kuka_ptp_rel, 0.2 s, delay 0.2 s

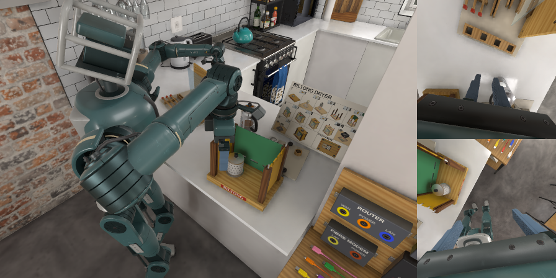R joints 149 46 -118 109 -48 96 -125, 357 -207 439, 0 0 -100, 0 -100 0, 110. L joints 106 84 -100 102 -88 95 -33, 396 467 246, 2 2 -100, 77 63 2, 26. Torso joints 488. Base. Camera 305 -701 899, 3 76 -65, 100 -4 0

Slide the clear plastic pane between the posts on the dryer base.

L: PTP_REL {A1 -0.80, A2 3.87, A3 1.40, A4 -4.55, A5 -1.11, A6 -0.10, A7 -9.65}
